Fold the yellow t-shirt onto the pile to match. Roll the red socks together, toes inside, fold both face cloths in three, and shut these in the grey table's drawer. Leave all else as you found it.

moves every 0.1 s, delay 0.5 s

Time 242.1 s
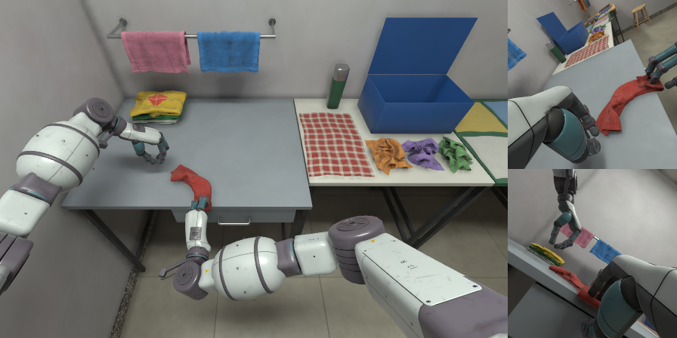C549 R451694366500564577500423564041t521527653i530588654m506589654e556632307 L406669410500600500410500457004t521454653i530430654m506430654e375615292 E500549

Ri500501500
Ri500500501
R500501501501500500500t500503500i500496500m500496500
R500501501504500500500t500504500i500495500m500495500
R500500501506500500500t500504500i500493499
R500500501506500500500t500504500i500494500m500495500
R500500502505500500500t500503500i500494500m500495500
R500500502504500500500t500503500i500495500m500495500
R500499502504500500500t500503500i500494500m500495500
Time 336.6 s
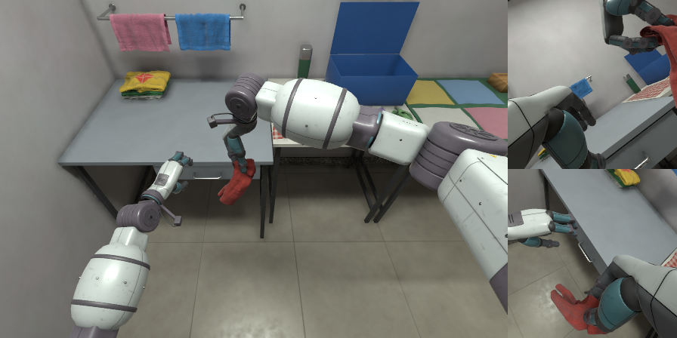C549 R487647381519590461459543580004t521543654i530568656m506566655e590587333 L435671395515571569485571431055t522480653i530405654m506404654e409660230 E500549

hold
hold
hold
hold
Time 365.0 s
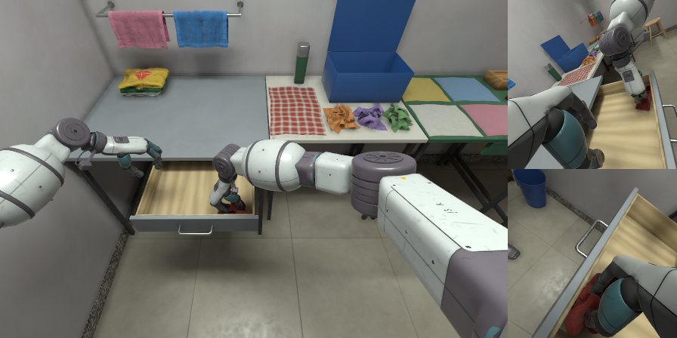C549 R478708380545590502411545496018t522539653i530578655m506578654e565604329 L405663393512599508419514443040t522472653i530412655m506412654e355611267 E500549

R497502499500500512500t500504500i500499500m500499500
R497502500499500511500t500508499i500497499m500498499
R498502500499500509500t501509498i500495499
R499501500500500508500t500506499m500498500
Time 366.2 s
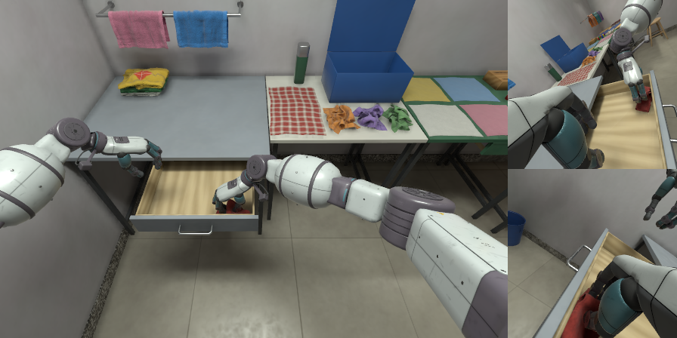C549 R474709380496600500400496496020t522540652i530580654m506581654e582617316 L405663393512599508419514443040t522472653i530412655m506412654e355611268 E500549

R500501500
R500503500
R500504500
R500505499t500499501
R500505500
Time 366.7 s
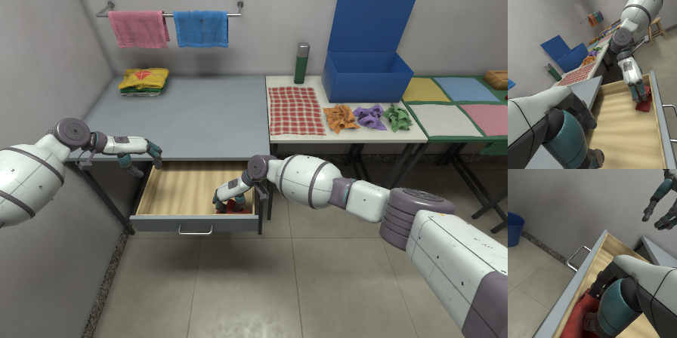C549 R474709380495600500400495496023t522538652i530581654m506580654e582617316 L405663393512599508419514443040t522472653i530412655m506412654e355611268 E500549

R500505500m500501500
R500504500
R500503500
hold
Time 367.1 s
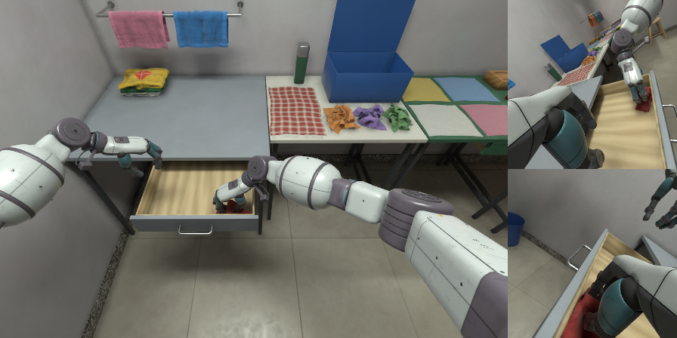C549 R474710380495600500400495496023t522538652i530582654m506580654e581618316 L405663393512599507419514443040t522472653i530412655m506412654e355611268 E500549

R500501500
hold
hold
hold
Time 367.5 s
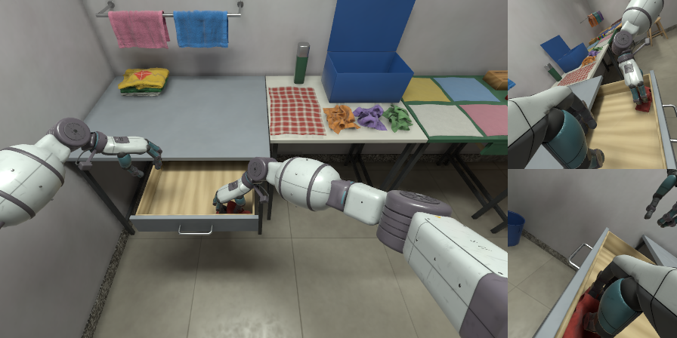C549 R474712380495600500400495496024t522537653i530582654m506581654e580619315 L405663393512599508419514443040t522472653i530412655m506412654e355611268 E500549

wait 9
R500500500500501500500
R499501500500502500500t500499500
R497501501500504500500t500497500i500501500m500501500
R495501501500503501500t500495500i500502500m500503500
R492500502500501502500
R488500503500500503500t500496500
R484499504500500505500t499498500
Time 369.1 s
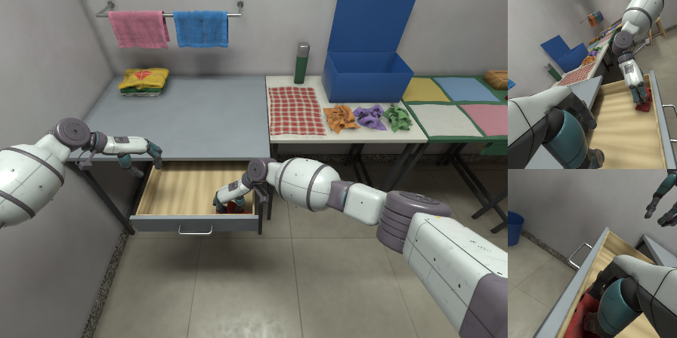C549 R474712380495600500400495497024t522537653i530582654m506581654e580619315 L405663393512599508419514443040t522472653i530412655m506412654e355611268 E500549

R480499505500500507500
R478500506500500509500
R476499506500500511500
R477499506501500512500
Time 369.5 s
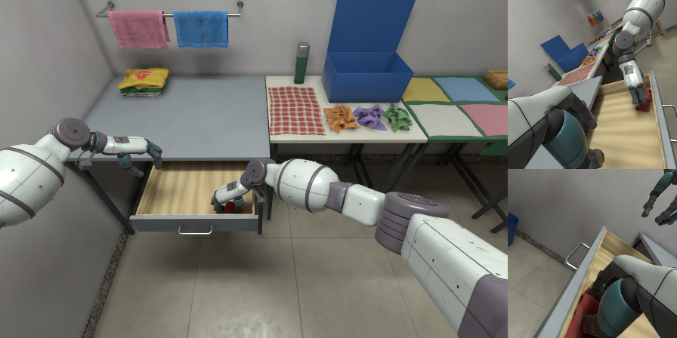C549 R471712381493600500400493499031t522532653i530584654m506584654e580620315 L405663393512599508419514443040t522472653i530412655m506412654e355611268 E500549

R478498505501500514500
R481499505501501515500
R486499504500501515500t500501500
R492499503500500515500e486513489
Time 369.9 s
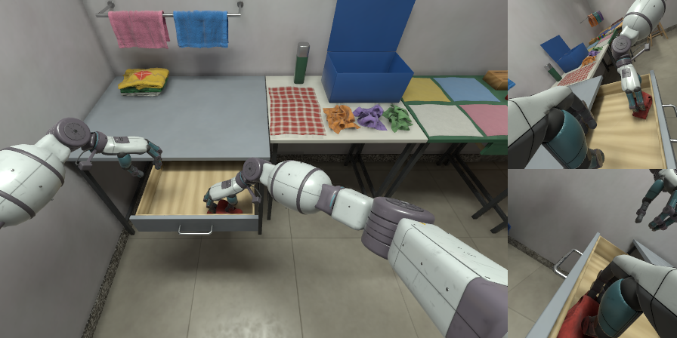C549 R463712383483599499401483499033t521531653i530584654m506584654e573623314 L405663393511599508419514443040t522472653i530412655m506412654e355611268 E500549

R497497501500500515500e489512489
R500496501501500515500
R500497500501500510500
hold
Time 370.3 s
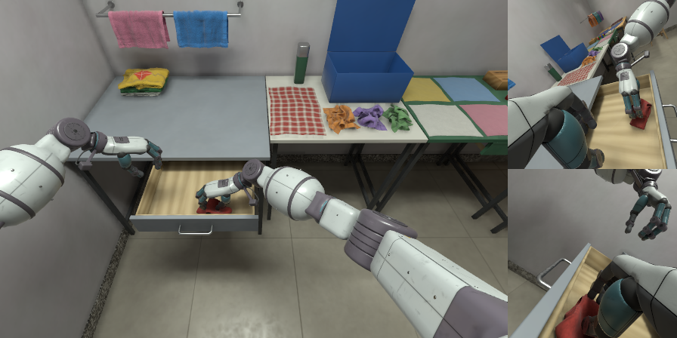C549 R454710385465594500406465500033t521531653i530584654m506584654e565629309 L405663393512599507419514443040t522472653i530412655m506412654e355611268 E500549

hold
Rt501500500
hold
R501499500500500502500t500503500i500497500m500498500
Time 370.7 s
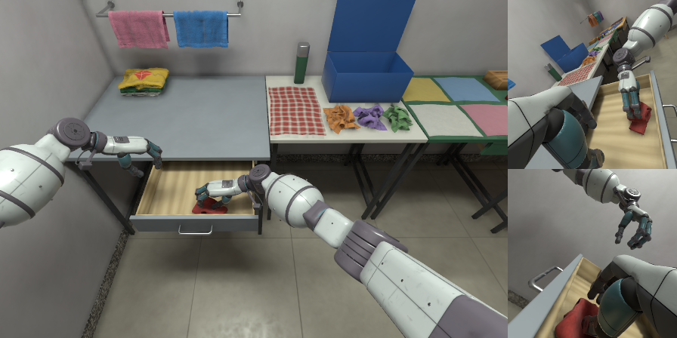C549 R452708386447585500415447499032t521532653i530584654m506584654e561634305 L405663393512599508419514443040t522472653i530412655m506412654e355611268 E500549

R502497500500500505500t500505500i500496500m500496500
R502497499499500505500i500496500
R502497499500500504500t500504500i500496500m500496500
R502498500500500503500t500504500i500496500m500496500
R503501500i500496500m500496500
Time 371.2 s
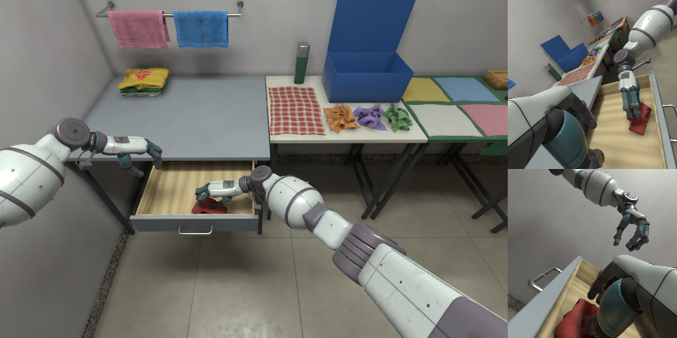C549 R452709386446584500416446499032t522532653i530584654m506584654e560635304 L405663393512599508419514443040t522472653i530412655m506412654e355611268 E500549

R503502500t500504500i500496500m500496500
R502502500t500504500i500496500m500496500
R502502500500500499500t500504500i500496500m500496500
R501502500500500497500t500504500i500495500m500496500
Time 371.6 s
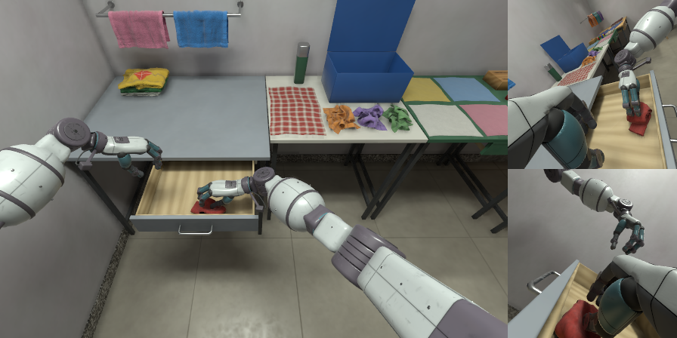C549 R452707386440580500420440499022t522537653i530579654m506580654e559636303 L405663393512599508419514443040t522472653i530412655m506412654e355611268 E500549

R500502500500500494500t500501500i500499500m500501500
R499502500500500490500t500505499i500497499m500499500
R498501500500500487500t499502500i500499500m500498500
R496500501500500485500t500503499i500497499m500498500e512484516
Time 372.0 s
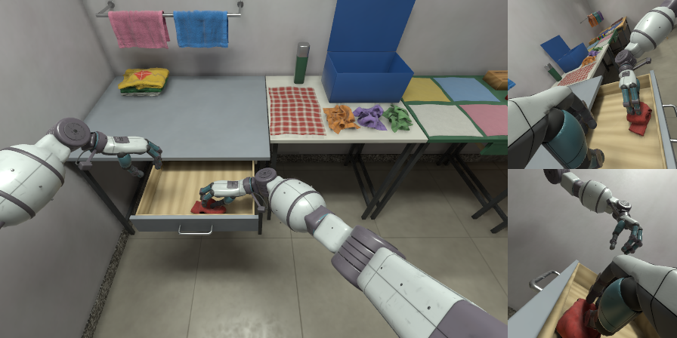C549 R454708386440580500420440500012t522542653i530574654m506575654e559637302 L405663393512599508419514443040t522472653i530412655m506412654e355611268 E500549

R494500500500500483500t501507498i500494499m500497499
R495500501500500482500t501512496i500492497m500497498
R495500501500500482500t501509497i500494498m500497499
R494501501500500483500
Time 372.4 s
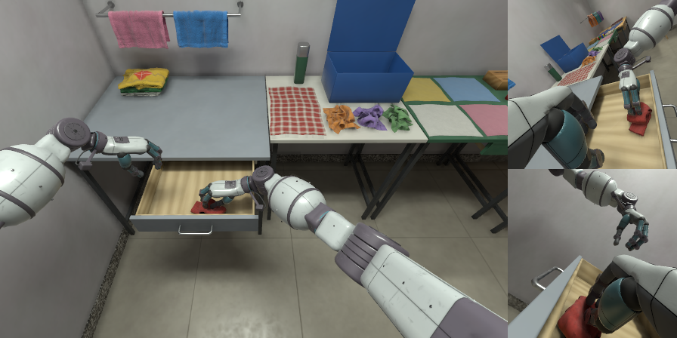C549 R454709386448585500415448500006t522546653i530571654m506573654e561635303 L405663393512599508419514443040t522472653i530412655m506412654e355611268 E500549

R494501500500500483500t500503499i500497499
R495502500500500483500
R495501500500500482500t500502500i500498500
R495502500500500482500t501501500m500501501e477475520
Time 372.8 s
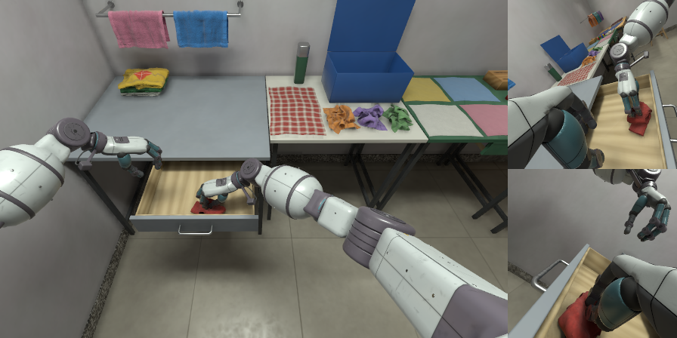C549 R453710385469595500405469500000t522552651i530566653m506569653e564628310 L405663393511599508419514443040t522472653i530412655m506412654e355611267 E500549

R495502500500500483500t501500500i500498500
R496502501500500485500i500499500
R498502500500500489500t500499501
Rt500498501i499500500
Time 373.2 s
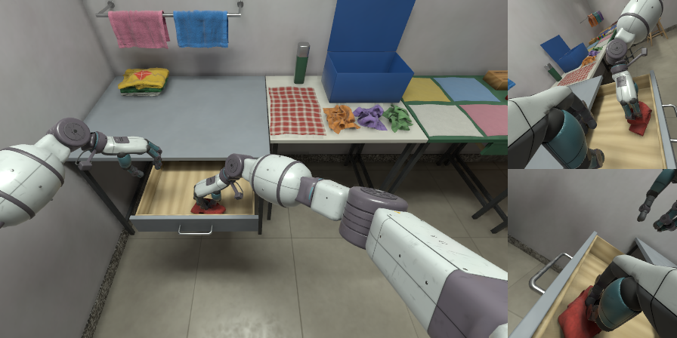C549 R452711385493600500400493500000t521552651i530566653m506568653e561620318 L405663393511599508419514443040t522472653i530412655m506412654e355611267 E500549

Rm500501500
hold
hold
Rt500499500i501500500
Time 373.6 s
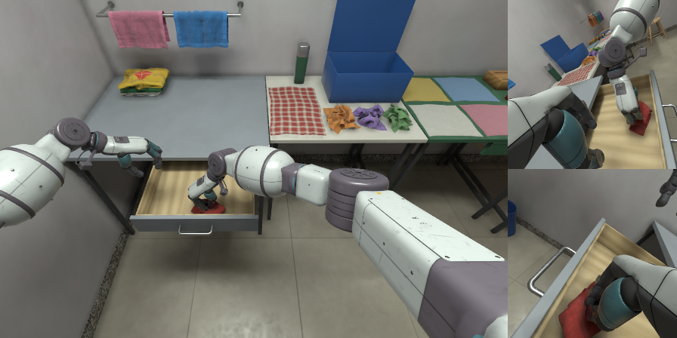C549 R451712385515599500401515500000t522551652i530567654m506569654e551611325 L405663393512599507419514443040t522472653i530412655m506412654e355611268 E500549

hold
R499501500
Ri500501500
Rm500500501
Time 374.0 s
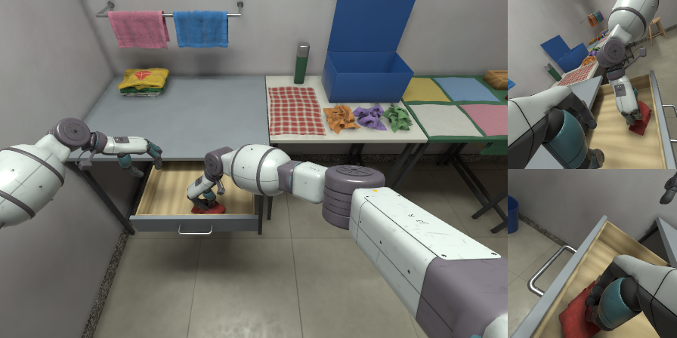C549 R451712385517598500402517500000t521549653i529567654m506569654e549610326 L405663393512599507419514443040t522472653i530412655m506412654e355611268 E500549

hold
hold
R501499499500500507500
R501498499500500513500
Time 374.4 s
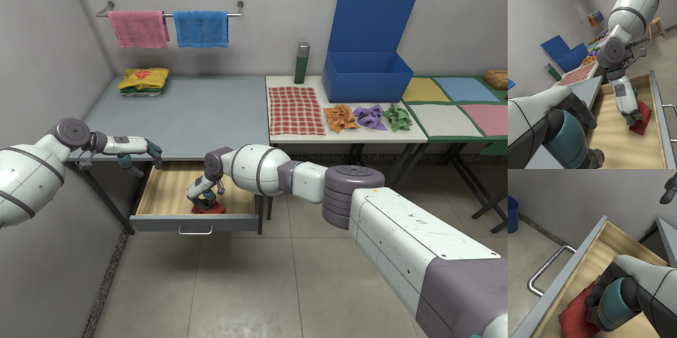C549 R451712386517598500402517500000t521548652i530567654m506569654e549610326 L405663393512599508419514443040t522472653i530412655m506412654e355611268 E500549

R503498500499500516500
R501497501500500516500
R499498501500500514500
R496499501500500511500
R492499502500500508500
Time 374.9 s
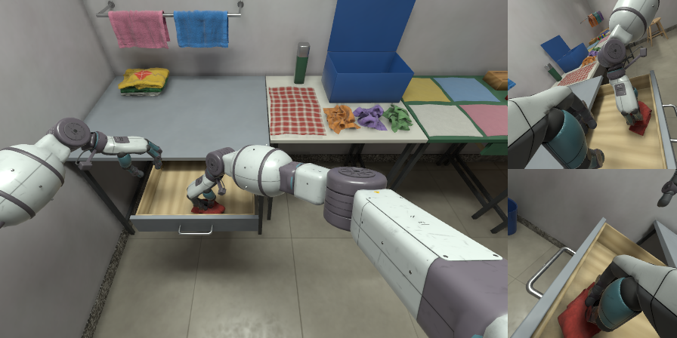C549 R451711385512599500401512500000t521548653i530567654m506569654e551611325 L405663393512599508419514443040t522472653i530412655m506412654e356611268 E500549

R490500503500500505500
R488501502
R487500502
R488500502e488496503
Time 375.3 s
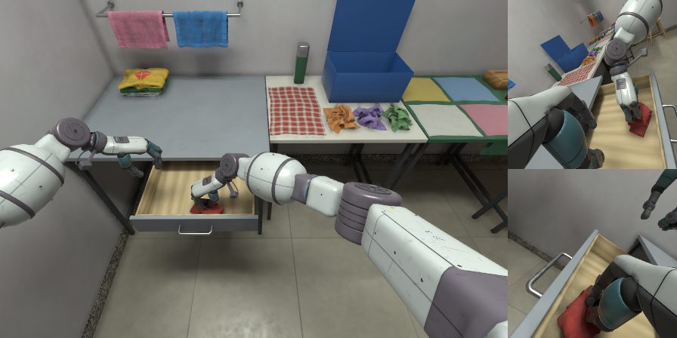C549 R449710385492600500400492500000t521548653i530567654m506569654e558618320 L405663393512599508419514443040t522472653i530412655m506412654e355611268 E500549

R488500502
R489500503
R491500502
R493500502
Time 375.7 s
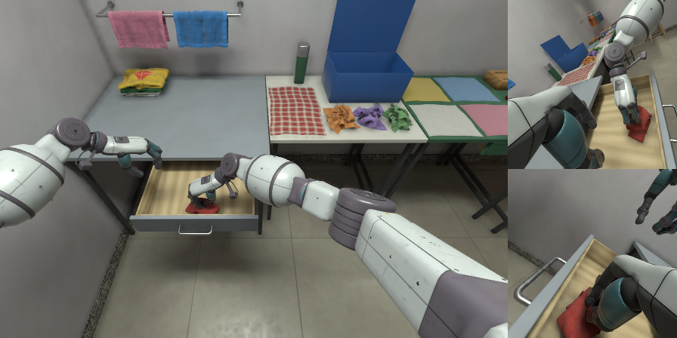C549 R445710386486599500401486500000t521548653i530567654m506569654e555621318 L405663393511599508419514443040t522472653i530412655m506412654e355611268 E500549

R494500501
hold
hold
hold
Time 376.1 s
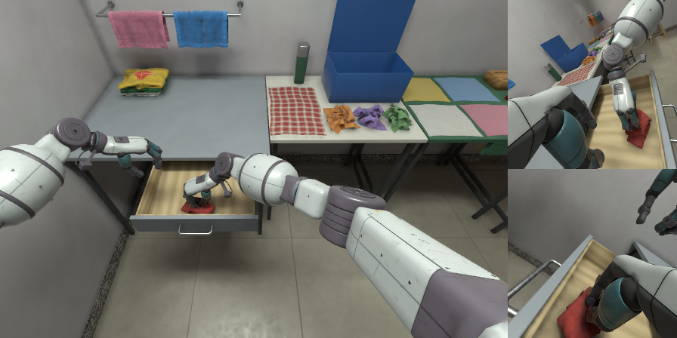C549 R441710387486599500401486499000t521548653i530567654m506569654e550620319 L405663393511599507419514443040t522472653i530412655m506412654e355611268 E500549

hold
R499499500500500506500t500499501m500501500
R498499500500500511500t500493501i500506501m500506500
R499500499500501514500t500483501i500517501m500516500
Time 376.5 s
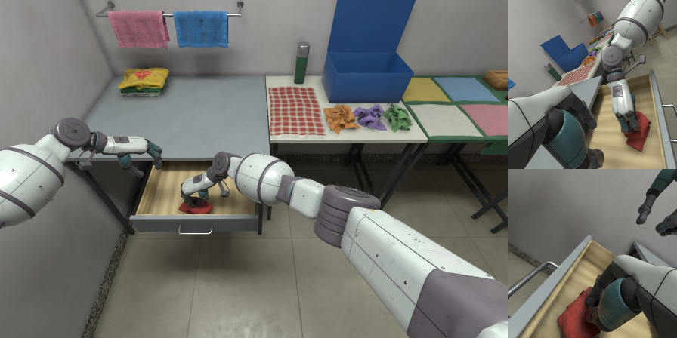C549 R439710388486599500401486499000t521548653i530567654m506569654e547619319 L405663393512599508419514443040t522472653i530412655m506412654e355611268 E500549

R499499500500502513500t500478500i500521500m500520500
R499499500501502509500t500482500i500519500m500517500
R498499500501502505500m500510500
R496499500500502501500t500495500
R496499501500502499500
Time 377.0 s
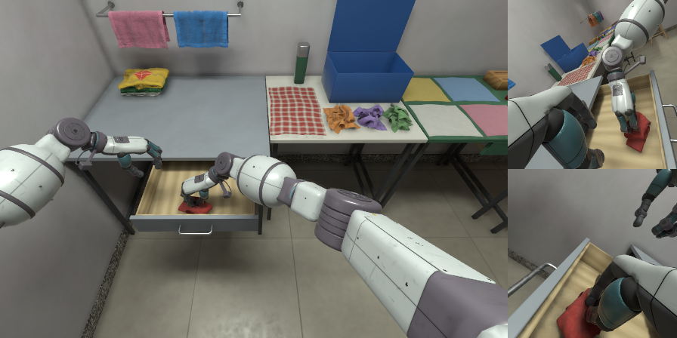C549 R438710388479598500402479500003t521546653i530568654m506571654e548622317 L405663393512599507419514443040t522472653i530412655m506412654e355611268 E500549

R495500501500502496500
R496501500500503494500
R495500501500503491500e498486512
R494501500499502490500e495483514
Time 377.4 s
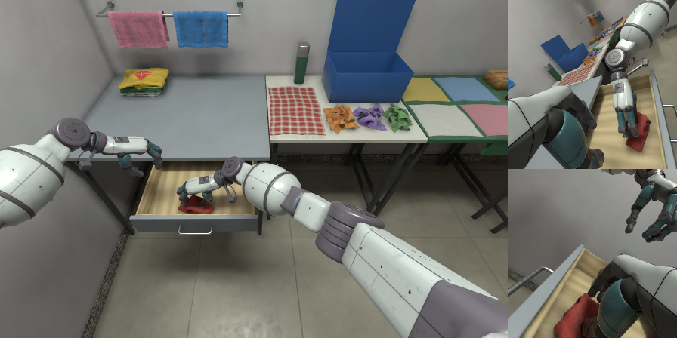C549 R437709388466594501406466502045t521525653i530591655m506591654e549627313 L405663393512599508419514443040t522472653i530412655m506412654e355611268 E500549

R493500501499502489500
R493503500498502488500
R493502502499502487500
R493501502499502486500
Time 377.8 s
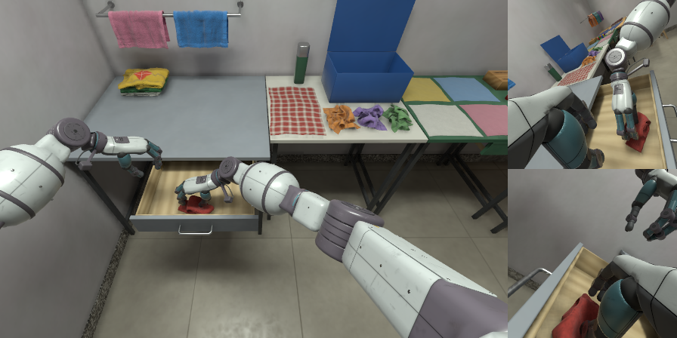C549 R435709388471596502405471505049t521523653i530592655m506593654e549626314 L405663393512599507419514443040t522472653i530412655m506412654e355611268 E500549

R494504501499501484500
R494505501498500483500
R495505501498500483500
R497505501499500484500
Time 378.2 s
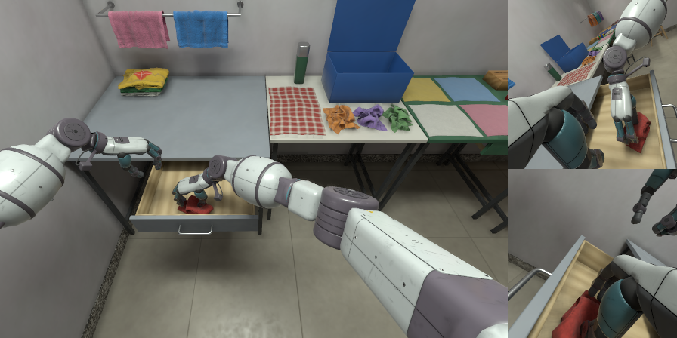C549 R434710388486599501401486508049t521523653i530592655m506593654e546619319 L405663393511599507419514443040t522472653i530412655m506412654e355611267 E500549

R498503501499500487500
R499502501499500491500
R499501500500500494500
R500501500500500496500
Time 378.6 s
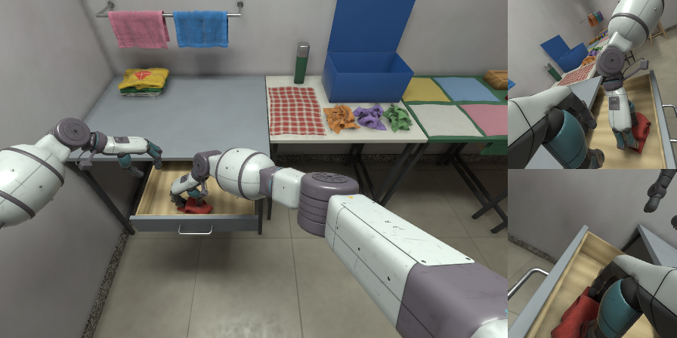C549 R432712388506600499401506510049t521523653i530592655m506593654e534612323 L405663393511599507419514443040t522472653i530412655m506412654e355611268 E500549

hold
hold
hold
hold
